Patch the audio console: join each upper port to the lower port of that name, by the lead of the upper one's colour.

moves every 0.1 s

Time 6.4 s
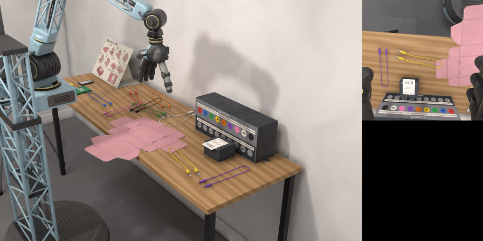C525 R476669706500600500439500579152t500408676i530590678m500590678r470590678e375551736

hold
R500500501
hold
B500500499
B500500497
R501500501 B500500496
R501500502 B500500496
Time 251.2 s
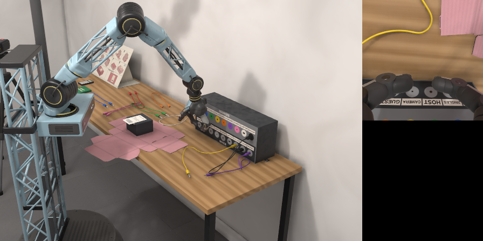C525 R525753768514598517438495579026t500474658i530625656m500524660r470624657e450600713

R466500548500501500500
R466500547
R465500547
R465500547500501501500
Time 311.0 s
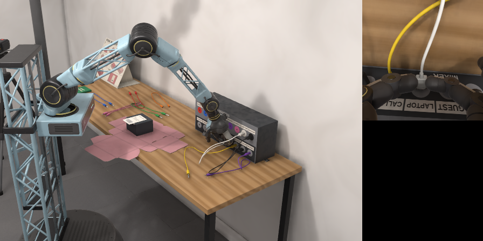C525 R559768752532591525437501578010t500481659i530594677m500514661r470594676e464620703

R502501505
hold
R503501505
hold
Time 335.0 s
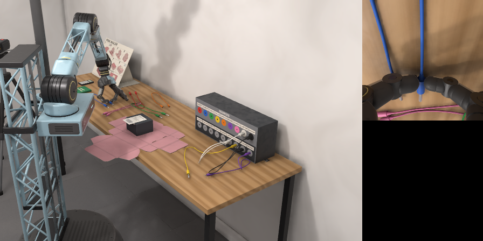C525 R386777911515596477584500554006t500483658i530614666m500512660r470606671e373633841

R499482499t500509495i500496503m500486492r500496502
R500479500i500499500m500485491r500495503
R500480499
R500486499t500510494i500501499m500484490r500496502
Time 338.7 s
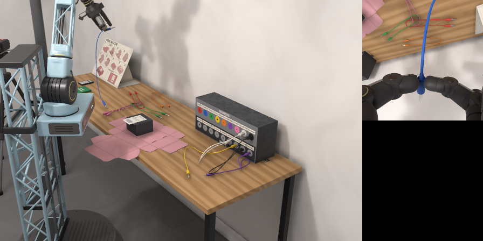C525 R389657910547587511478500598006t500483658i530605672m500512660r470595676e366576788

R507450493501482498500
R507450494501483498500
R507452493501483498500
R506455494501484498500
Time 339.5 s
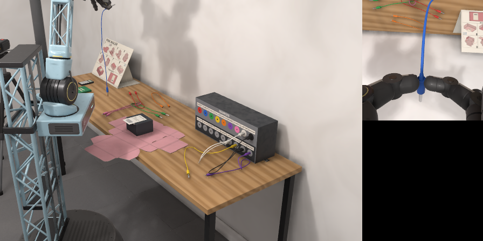C525 R393624906543585531440500580006t500483658i530605672m500512660r470595676e368568768

R501494499501498500500
R500498500
hold
hold
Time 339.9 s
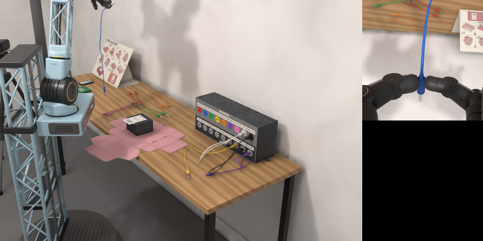C525 R393623906542585532439500579006t500483658i530605672m500512660r470595676e368567767

hold
hold
Re506501501
hold
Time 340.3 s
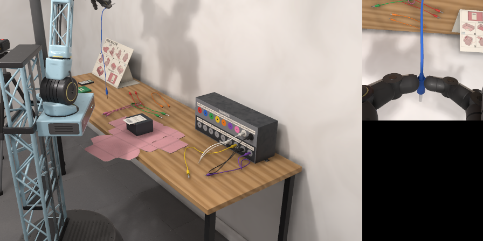C525 R393623906542585532439500579006t500483658i530605672m500512660r470595676e369567767

Re510501501
hold
Re511501501
hold
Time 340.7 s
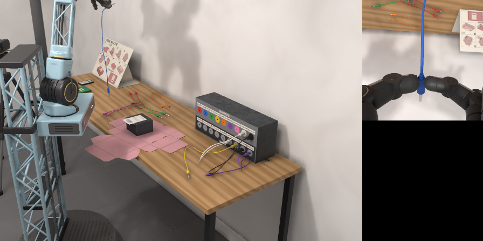C525 R393623906542585532439500579006t500483658i530605672m500512660r470595676e372568768

Re512502502
hold
Re512503502
Re512502502
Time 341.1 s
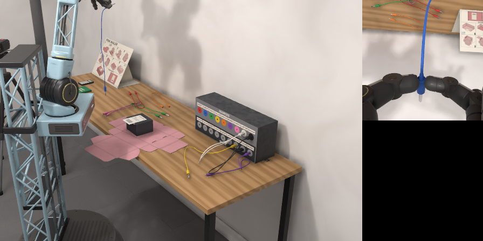C525 R393623906542585532439500579006t500483658i530605672m500512660r470595676e376569768

Re513502502
Re512502502
Re512503503
Re512504503
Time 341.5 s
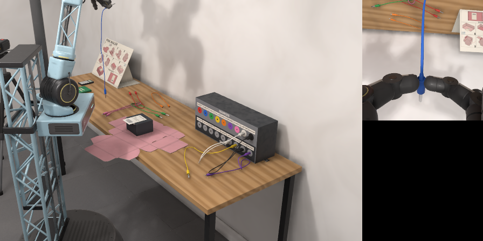C525 R393623906542585533439500579006t500483658i530605672m500512660r470595676e381570769

Re513504503
Re513504504
Re514504504
Re514504504
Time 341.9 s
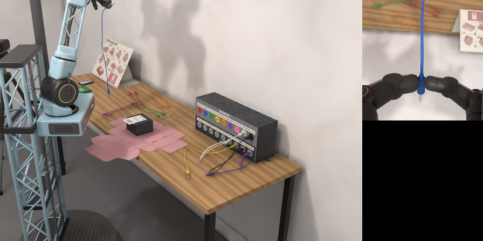C525 R393623906542585533439500579006t500483658i530605672m500512660r470595676e387571770

Re515505505
Re515506505
R500501500499500500500e515506505
Re516507506
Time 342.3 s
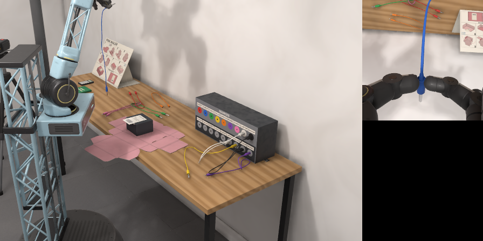C525 R393623906542585532439500579006t500483658i530605672m500512660r470595676e393573772

Re516507506
Re517508505
Re517509506
Re518510506
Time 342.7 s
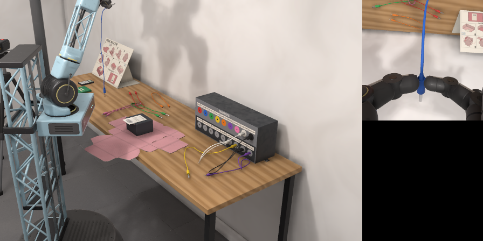C525 R393623906542585532439500579006t500483658i530605672m500512660r470595676e400576774

Re517510507
R502499498
R504499495
R505499492
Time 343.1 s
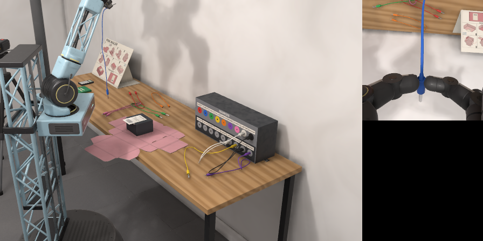C525 R394623905542585532439500579006t500483658i530605672m500512660r470595676e404579775

R507498489
R511498486
R513498483
R514497480
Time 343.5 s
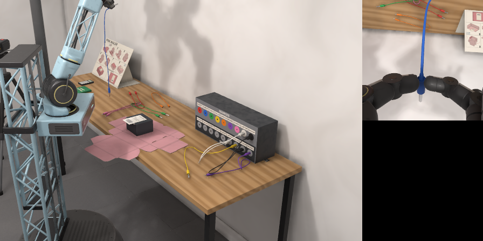C525 R398622900542585532439500579006t500483658i530605672m500512660r470595676e404576768

R517497478
R521496475e489486466
R523496472e474481460
R522495470e462478459
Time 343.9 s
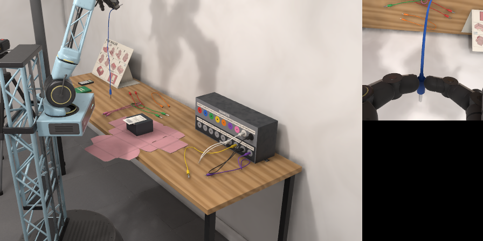C525 R406621890542585532439500579006t500483658i530605672m500512660r470595676e400570755

R521495471e456480463
R521497474e452483469
R516497480e458489479
R511497486
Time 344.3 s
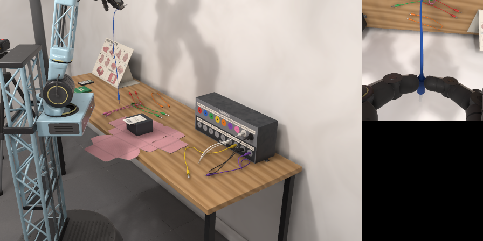C525 R415619879542585532439500579006t500483658i530605672m500512660r470595676e381563742

R509498489
R510499489e488497491
R508498489e493498491
R508499489e498499491
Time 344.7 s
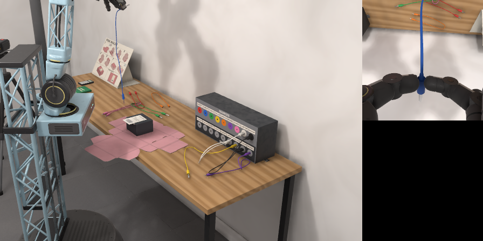C525 R418619875542585532439500579006t500483658i530605672m500512660r470595676e376562738

R509500490e503500490
R509499488e511501488
R513497483e525503482
R518497477e532505477
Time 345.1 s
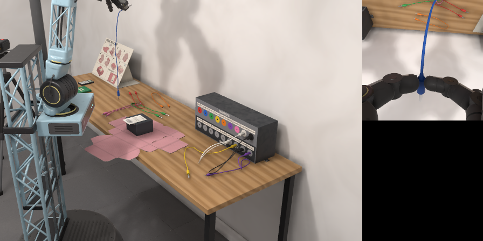C525 R423618869542585532439500579006t500483658i530605672m500512660r470595676e380563733

R522497474
R523496470
R528495464
R533496457
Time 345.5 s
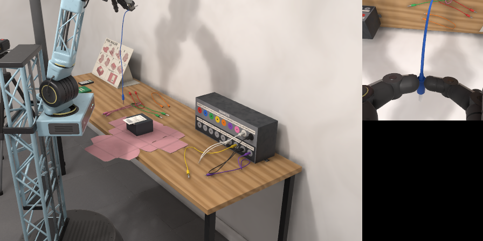C525 R434617856542585533439500579006t500483658i530605672m500512660r470595676e394566720

R535497454
R532498454
R530499454
R530501453
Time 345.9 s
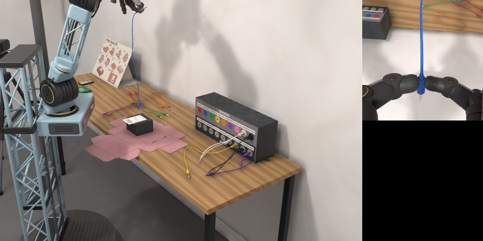C525 R447616837542585533439499579006t500483658i530605672m500512660r470595676e407573702

R528502453
R526504453
R525505452
R524506451
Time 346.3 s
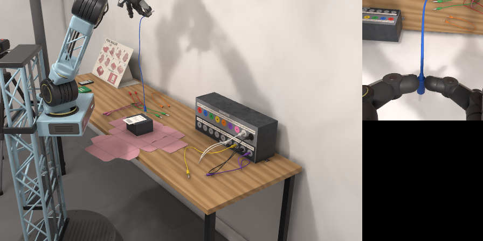C525 R458617817542585533439500579006t500483658i530605672m500512660r470595676e413581685

R523507450
R521509450
R520510449
R519512449
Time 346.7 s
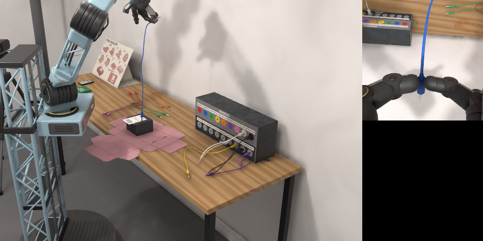C525 R467621796542585533439500579006t500483658i530605672m500512660r470595676e415592667

R517513450
R515513452
R514512455
R513511458
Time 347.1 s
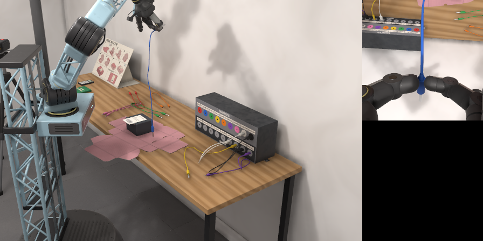C525 R473626777542585533439500579006t500483658i530605672m500512660r470595676e413603651

R512510461
R510509465
R509508469
R508507473e496518483
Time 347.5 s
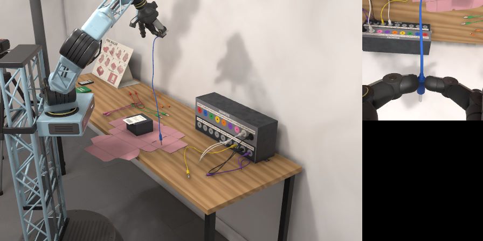C525 R477630763542585533439500579006t500483658i530605672m500512660r470595676e410612640

R507507477
R506506480
R505504484
R504503488
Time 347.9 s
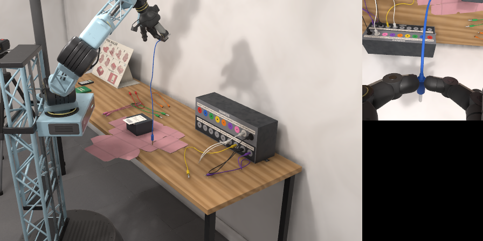C525 R479632755542585532439500579006t500483658i530605672m500512660r470595676e409618635

R503502491
R502501494
R501500497
hold
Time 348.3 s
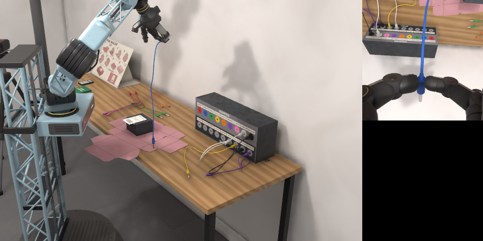C525 R481633753542585532439500579006t500483658i530605672m500512660r470595676e408619634

hold
hold
R499503500
R499508501
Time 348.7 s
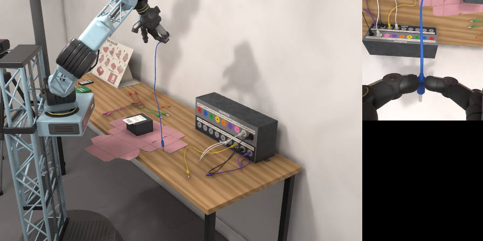C525 R480634753542585532439500579006t500483658i530605672m500512660r470595676e408619634

R499515502
R498521505
R496528511
R493534517e508505500
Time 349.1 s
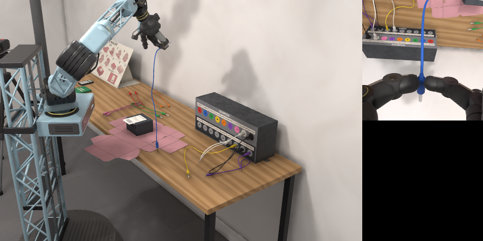C525 R479643756542585532439500580006t500483658i530605672m500512660r470595676e408621633

R490537525
R488539530
R486540535
R486540537e517489518
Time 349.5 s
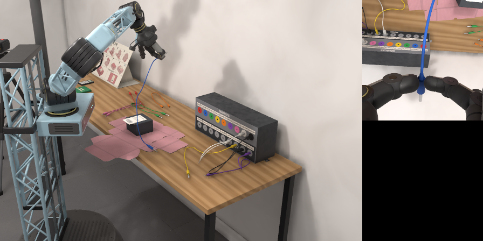C525 R474660769542585532439500580006t500483658i530605672m500512660r470595676e412619636

R490540536e520489521
R496540534500499501500e523489524
R505541531499499502500e526490527
R513541529499500502500e529493529
